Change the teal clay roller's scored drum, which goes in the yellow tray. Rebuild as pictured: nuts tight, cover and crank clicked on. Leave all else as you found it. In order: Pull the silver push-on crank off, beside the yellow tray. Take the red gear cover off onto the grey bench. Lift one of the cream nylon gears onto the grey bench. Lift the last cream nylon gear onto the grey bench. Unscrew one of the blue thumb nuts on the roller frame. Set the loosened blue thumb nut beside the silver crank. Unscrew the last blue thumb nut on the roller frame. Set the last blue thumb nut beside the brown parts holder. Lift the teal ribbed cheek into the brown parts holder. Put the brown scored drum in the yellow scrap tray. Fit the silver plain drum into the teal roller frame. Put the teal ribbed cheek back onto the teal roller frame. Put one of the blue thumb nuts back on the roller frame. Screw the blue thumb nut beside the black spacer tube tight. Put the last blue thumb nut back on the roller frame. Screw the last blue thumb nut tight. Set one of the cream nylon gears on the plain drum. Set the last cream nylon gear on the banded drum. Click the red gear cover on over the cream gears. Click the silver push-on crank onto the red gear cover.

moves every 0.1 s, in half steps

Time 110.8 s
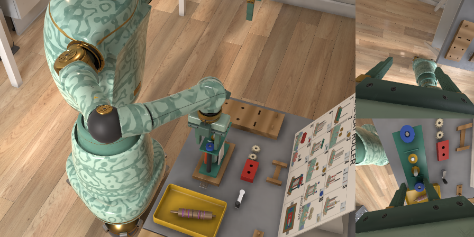C549 R517781472500600501592500462045e452720440 L562754599500600499464500407110e527712661

R484498472
R478498477
R471498483
R462498496e473496490
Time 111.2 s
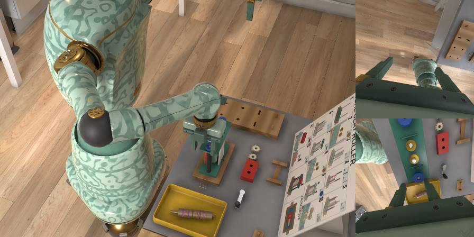C549 R514781466501600500592499461046e447721438 L562754598500600499464500407110e527712661

R461498512500500502500e480492498
R472498525
R489500530
R501500533
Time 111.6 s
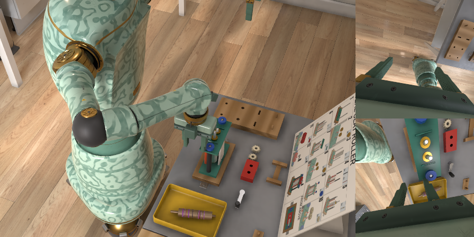C549 R507781470500600500592500461044e444720437 L561754598500600500464500407110e527711661

R509500533
R516500528
R522498523
R528498514
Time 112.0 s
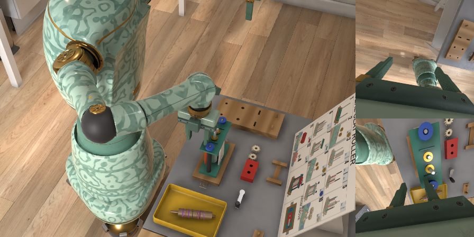C549 R510781476499600500592501461044e449719439 L561754599500600499464500407110e527711661

R534498503
R536500487
R524500474
R511500468
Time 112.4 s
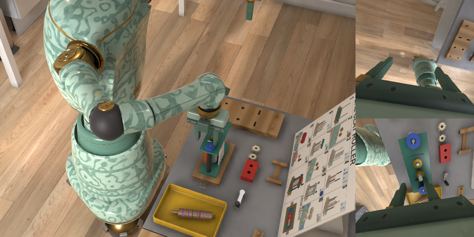C549 R517781474500600501593500462045e454719441 L562754599500600499464499407110e527711661

R499500465
R494500470498476500500
R499500484500432502500
R508500491500400502500
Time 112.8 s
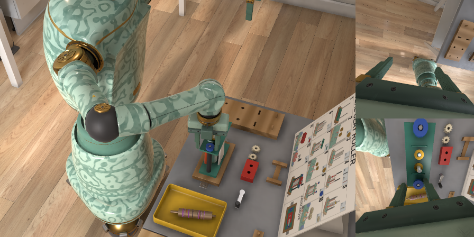C549 R517781469500600500599500484045e452719440 L561754598500600499464500407110e527711661

R511500494500390502500
R509498496500414502471
R502498498500458500500
hold
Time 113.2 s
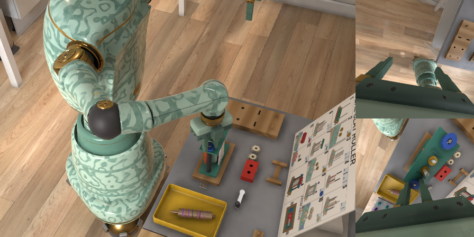C549 R519781469500600500590500543024e453718441 L562754599500600499464500407110e527711661

hold
hold
hold
R498500500498546500500
R498500502498592500500
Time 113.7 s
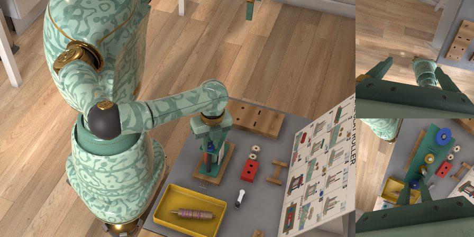C549 R519781469500600500598500521024e453718441 L562754599500600499464500407110e527711661

R498500500500610498500
R498500500500612498490
R498500500500614498500
R500500502498614498500
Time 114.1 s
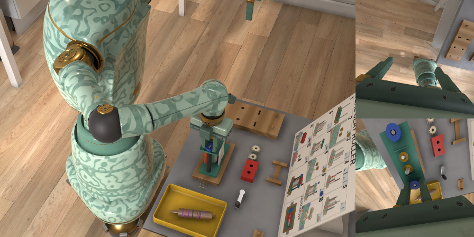C549 R519781469500600500582500443024e453721440 L562754599500600499464500407110e527711661

R500500500498616498500e504504501
R500500500500612498490
R498500500500586498500
R498500500500554500500
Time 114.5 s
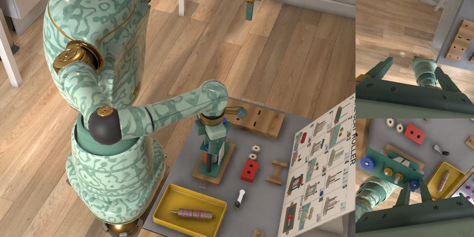C549 R518781469500600500527500404024e453722440 L562754599500600499464500407110e527711661

R500500500498526500500
hold
hold
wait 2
R500498500500548498500
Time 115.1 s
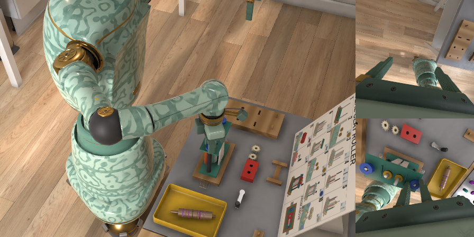C549 R518781469500600500521500402023e453722440 L562754599500600499464500407110e527711661

R500498500500590498500
R498500500500584498500
R498500502498554500500
R498500502498528500500
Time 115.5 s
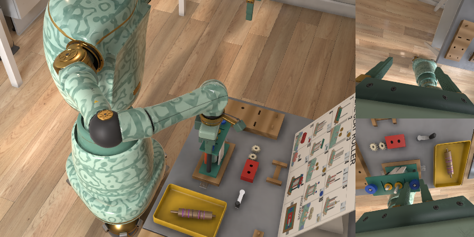C549 R519781469500600500473500404025e453724439 L562754599500600499464500407110e527711661

R500500500
hold
hold
R500500500500530500500
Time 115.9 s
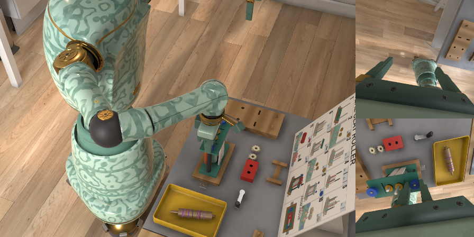C549 R518781469500600500465500406024e453724439 L562754599500600499464500407110e527711661

R500500500500558500500
R500500500500558498500
R498500502500544498500
R498500502500528500500
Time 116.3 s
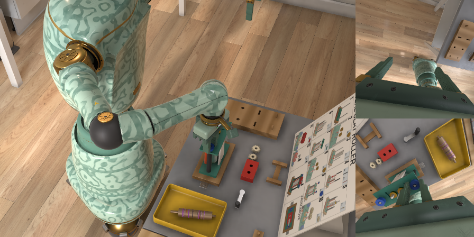C549 R519781469501600500434500424024e453726439 L562754599500600499464500407110e527711661

hold
hold
R500498500500504500520
hold
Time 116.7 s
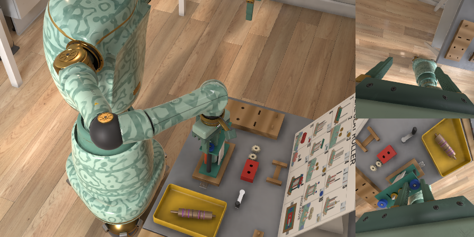C549 R518781469500600500431500427030e453726439 L562754599500600499464500407110e527711661

hold
hold
R498494502
R500464502498492500500
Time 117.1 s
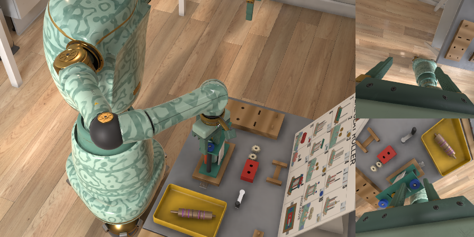C549 R519781469500600500430500428044e453726439 L562754599500600499464500407110e527711661

R503432503498480500500
R512420509500454502500
R524428513500430502500
R542454525500422502500
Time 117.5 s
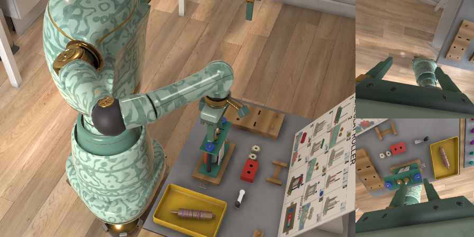C549 R521766470500600500457500410044e456717443 L562754599500600499464500407110e527711661

R554482532502422502500
R560510535502420502500
R559530537500416500500
R557544537500416498500
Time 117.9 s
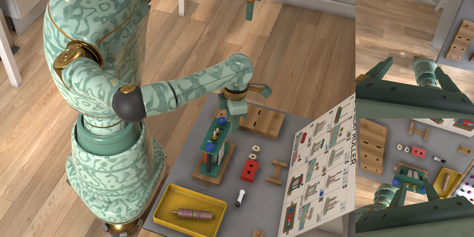C549 R534766478499600500516500401044e468715451 L562754599500600500464500407110e527711661

R554552534500416500500
R550556531500416500500
R549558531502416500500
R547562529502414500500
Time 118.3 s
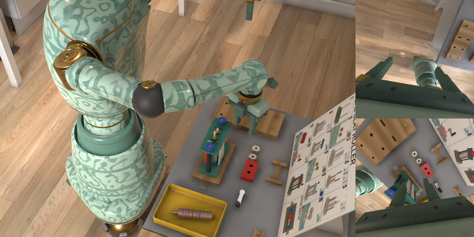C549 R547780486499600500576501436044e479720460 L562754599500600499464500407110e527711661

R545568528500420500500
R547578531500450498500
R547584531
R538586523500498498500
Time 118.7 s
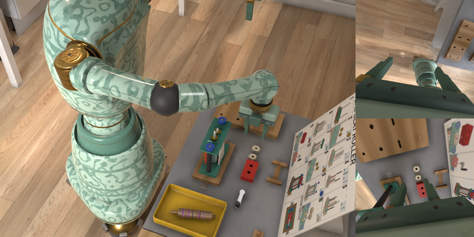C549 R557796492499600500592501462044e488730470 L562754599500600499464500407110e527711661

R525578516
R510552508
R502522502
hold
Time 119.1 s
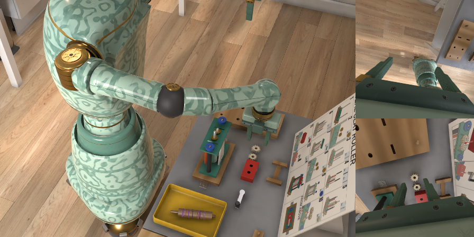C549 R559805493500600500592500461044e491737475 L562754599500600499464500407110e527711661

R498502500
hold
hold
hold
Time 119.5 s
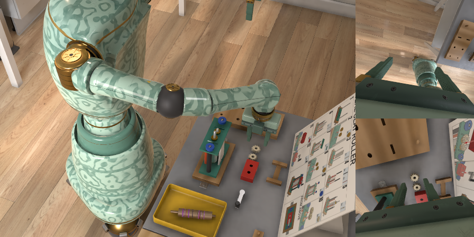C549 R559806493500600500592500461044e491738475 L562754599500600499464500407110e527711661

R500528502
R499556504
R499556504
R500536500
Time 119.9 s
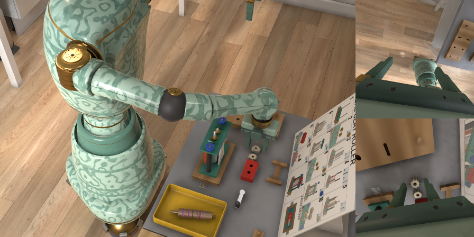C549 R560816493500600500592500461044e492743476 L562754599500600499464500407110e527711661

R498518500
hold
hold
R500498500
R500498500500500500478
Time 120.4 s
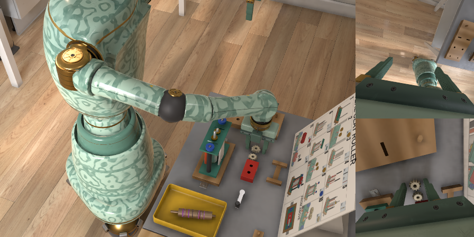C549 R560817493500600500592500461044e492745477 L562754599500600499464500407110e527711661

hold
hold
hold
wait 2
R498460500500500500490
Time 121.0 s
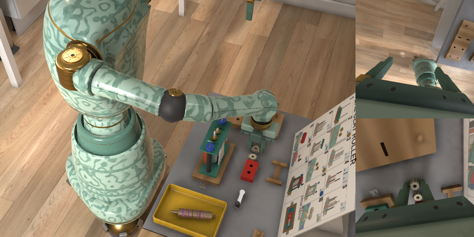C549 R560817493500600500592500461029e492745477 L562754599500600499464500407110e527711661

R494422499
R485402495
R475400494
R465400490
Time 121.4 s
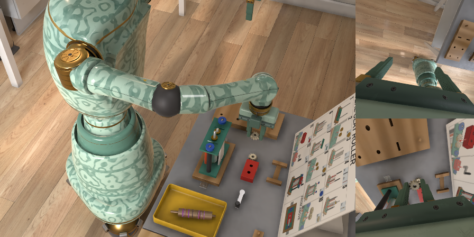C549 R556796492501600500592499461029e489732471 L562754599500600499464500407110e527711661

R455404488
R444410486
R436416484
R426426482
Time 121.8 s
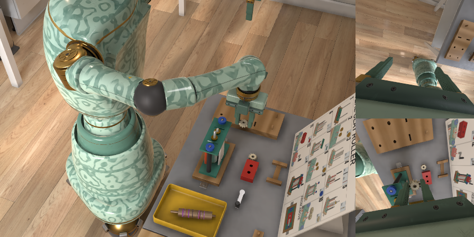C549 R544777489501600500592499461029e479720461 L562754599500600499464499407110e527711661

R418436480
R419458478
R426482482
R447514489
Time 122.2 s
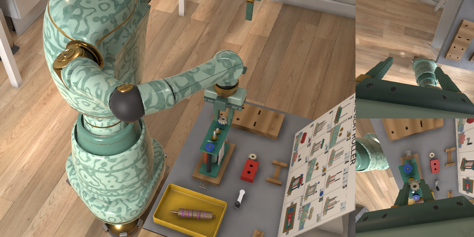C549 R527770485501600500592499461029e466713451 L562754599500600499464500407110e527711661

R471536494
R488532497
R498514500
R498504500
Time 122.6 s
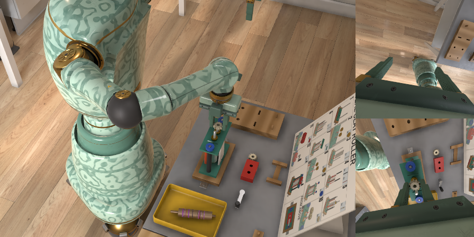C549 R525776485500600500592500461029e464716448 L562754599500600499464500407110e527711661

hold
hold
R500498500
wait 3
R500506502
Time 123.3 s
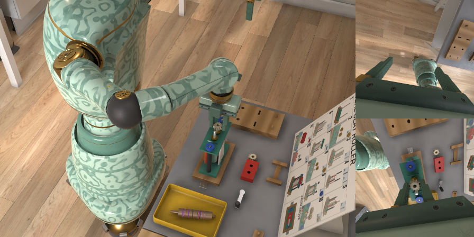C549 R525776485500600500592500461029e464716448 L562754599500600499464500407110e527711661

R499512504
R499514506
R499514504
R499514504
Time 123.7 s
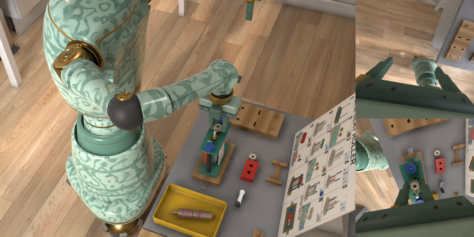C549 R525779485500600500592500461029e465718448 L562754599500600499464500407110e527711661

R499516504
hold
hold
hold
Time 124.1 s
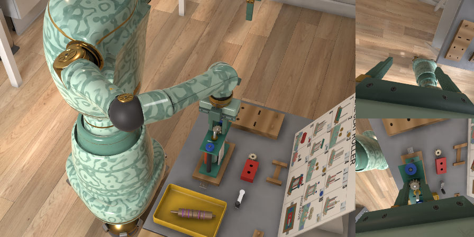C549 R525781485500600500592500461029e465719448 L562754598500600499464500407110e527711661

hold
hold
R502498502500500498515
hold
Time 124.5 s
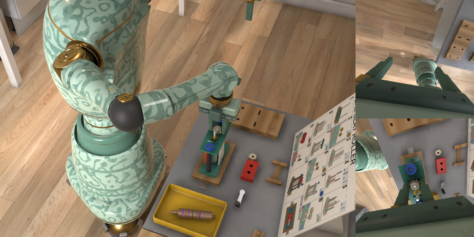C549 R525781485500600500592500461031e465719448 L562754598500600499464500407110e527711661

hold
hold
R500486500
R506464499
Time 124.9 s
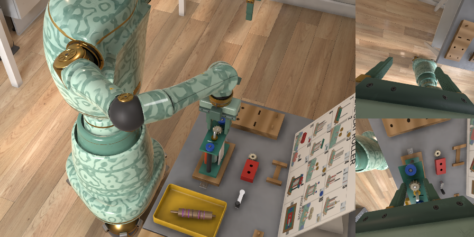C549 R526780486500600500592500461044e465718448 L562754599500600499464500407110e527711661

R525458499
R551468499500500502503
R576492498
R586518498
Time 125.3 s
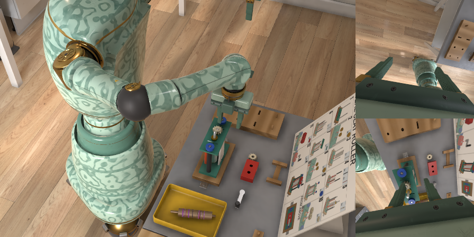C549 R536774485499600500592500461047e472716455 L562754599500600499464500407110e527711661

R582542499
R572562499
R558578498
R541590499
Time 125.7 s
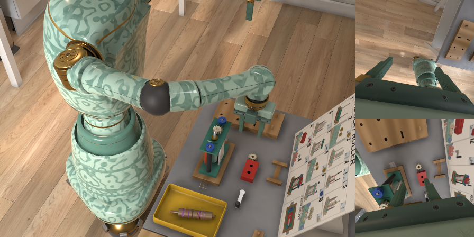C549 R551783485499600500592501461047e484724465 L562754599500600499464500407110e527711661

R525594499
R513590499
R504568499
R500536500
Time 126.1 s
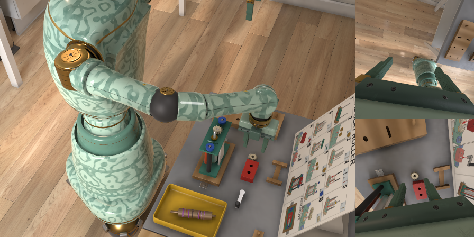C549 R556803484499600500592501461047e487736469 L562754599500600499464500407110e527711661

R500512500
hold
hold
hold
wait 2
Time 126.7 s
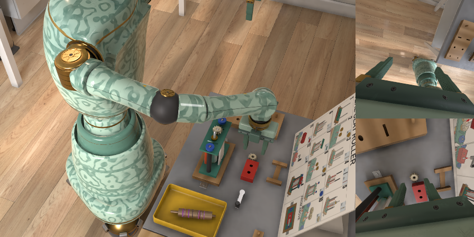C549 R556806484500600500592500461047e487737469 L562754599500600499464500407110e527711661

R497528503
R499556506
R499556504
R500536502
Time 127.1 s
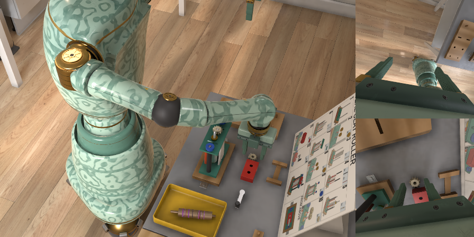C549 R556814485500600500592500461047e488742470 L562754599500600499464500407110e527711661

R498518500500498498500
hold
hold
hold
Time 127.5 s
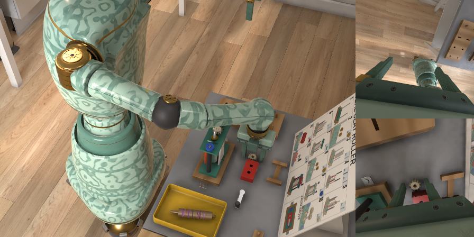C549 R556817485500600500592500462047e488743470 L562754599500600499464500407110e527711661

R500498502500500500475
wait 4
R498498500500500500491
hold
hold
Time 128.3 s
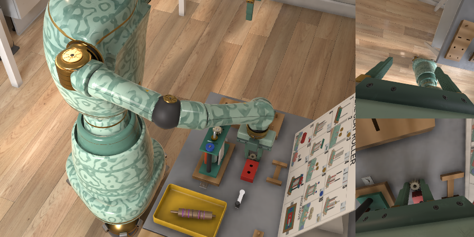C549 R556817485500600500592500462029e488743470 L562754599500600499464500407110e527711661

hold
R498462500
R496424499
R486404497
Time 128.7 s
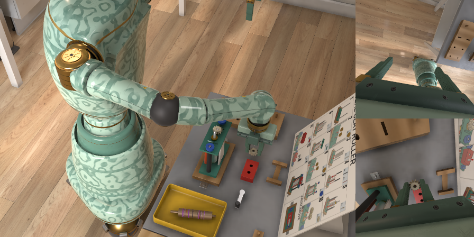C549 R555806485501600500592499462029e487738468 L562754599500600499464500407110e527711661

R477402495
R467402493
R457404491500502502500
R447410489
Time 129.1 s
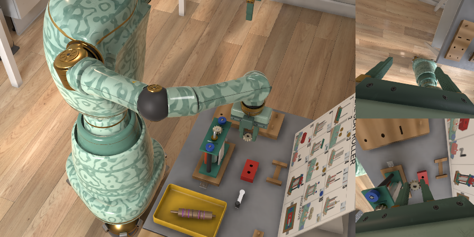C549 R548786483501600500592499461029e481725461 L562754599500600499464500407110e527711661

R439416487
R432422485
R425430486
R419446485
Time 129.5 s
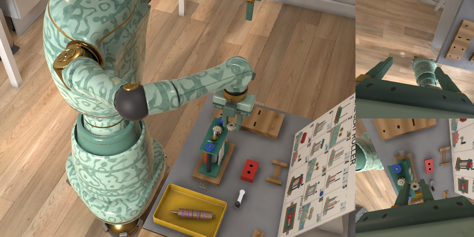C549 R533770481501600500592499462029e469714452 L562754599500600499464499407110e527711661

R421466485
R443498490
R469522493
R488526497
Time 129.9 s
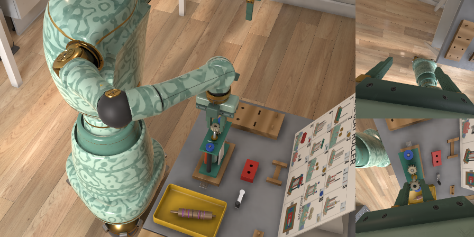C549 R523770479500600500592500462029e459713446 L561754599500600499464500407110e527711661

R496514499
hold
hold
hold
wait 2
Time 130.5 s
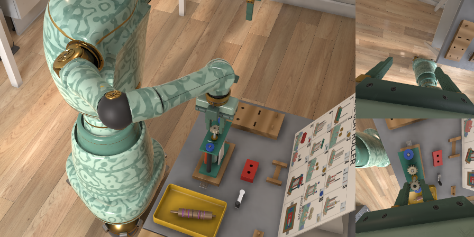C549 R522772478500600500592500461029e459714446 L562754599500600499464500407110e527711661

R499506504
R501516504
R500524502
R498526502502502498500
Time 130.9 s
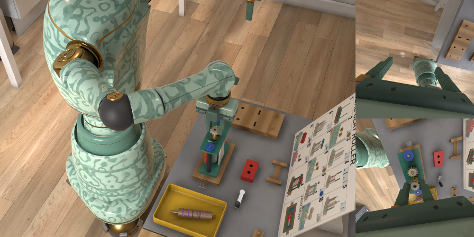C549 R523775479500600500592500461029e460716445 L562754599500600499464500407110e527711661

R498524500502512498500
R500520500500520500500
R500518500500526500500
R500514500500528500500
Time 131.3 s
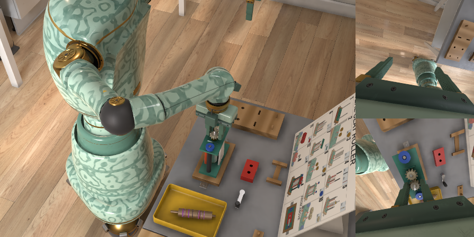C549 R523779479500600500588500452029e460719445 L562754599500600499464500407110e527711661

R498508500500518500500
hold
hold
R498500502500500500516
